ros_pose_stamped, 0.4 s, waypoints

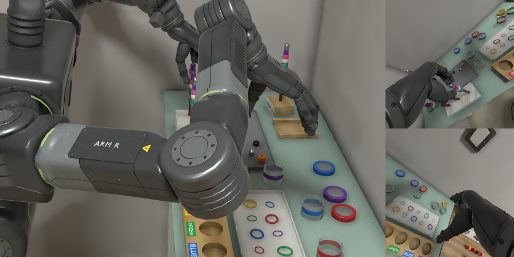R 471 -98 1055, 0 0 -100, 100 0 0, 96, tips 15 -12 123, 21 106 124, 4 106 125, -13 107 122, -28 104 102. L 364 289 961, -1 0 -100, -100 9 1, 19, tips 15 -30 124, 24 -64 126, 6 -63 126, -10 -41 64, -22 -40 57. Base. Camera 235 -1071 1584, 8 87 -48, 100 -7 4
right_pose: {position: {x: 0.4705, y: -0.0980, z: 1.0546}, orientation: {x: -0.707, y: -0.707, z: 0.001, w: 0.000}}
right_gripper: {position: 0.0960}
right_thumb: {thumb_x: 0.0149, thumb_y: -0.0120, thumb_z: 0.1231}
right_index: {index_x: 0.0211, index_y: 0.1056, index_z: 0.1242}
right_middle: {middle_x: 0.0039, middle_y: 0.1063, middle_z: 0.1253}
right_ring: {ring_x: -0.0126, ring_y: 0.1067, ring_z: 0.1216}
right_little: {little_x: -0.0282, little_y: 0.1044, little_z: 0.1022}
left_pose: {position: {x: 0.3643, y: 0.2895, z: 0.9606}, orientation: {x: 0.675, y: -0.738, z: -0.001, w: 0.004}}
left_gripper: {position: 0.0186}
left_thumb: {thumb_x: 0.0151, thumb_y: -0.0300, thumb_z: 0.1244}
left_index: {index_x: 0.0237, index_y: -0.0639, index_z: 0.1257}
left_middle: {middle_x: 0.0063, middle_y: -0.0634, middle_z: 0.1256}
left_ring: {ring_x: -0.0097, ring_y: -0.0406, ring_z: 0.0642}
left_little: {little_x: -0.0219, little_y: -0.0397, little_z: 0.0570}
base: {forward: 0.0000, left: 0.0000, turn_left: 0.000}

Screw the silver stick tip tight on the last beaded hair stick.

right_pose: {position: {x: 0.4709, y: -0.0983, z: 1.0545}, orientation: {x: -0.707, y: -0.707, z: 0.001, w: 0.000}}
left_pose: {position: {x: 0.3656, y: 0.2880, z: 0.9612}, orientation: {x: 0.921, y: -0.389, z: -0.002, w: 0.005}}
left_gripper: {position: 0.0187}
left_thumb: {thumb_x: 0.0151, thumb_y: -0.0296, thumb_z: 0.1244}
left_index: {index_x: 0.0237, index_y: -0.0640, index_z: 0.1256}
left_middle: {middle_x: 0.0067, middle_y: -0.0635, middle_z: 0.1256}
left_ring: {ring_x: -0.0097, ring_y: -0.0405, ring_z: 0.0659}
left_little: {little_x: -0.0218, little_y: -0.0396, little_z: 0.0587}
base: {forward: -0.0001, left: 0.0000, turn_left: 0.000}
